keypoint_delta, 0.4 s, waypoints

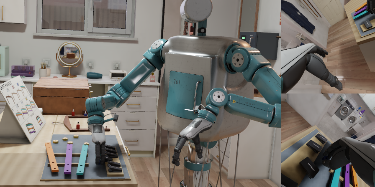R -134 492 1439, 0 100 0, 16 0 -99, 9, tips 15 35 124, 24 60 125, 7 59 125. L 180 404 1248, 0 100 0, 78 0 63, 96, tips 15 12 123, 21 -106 124, 4 -106 125. Base. Camera 530, 1 15 99, 100 -5 0

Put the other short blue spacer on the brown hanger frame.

R498455503501500491498500510t501509497i499495498m500497499 L500500500
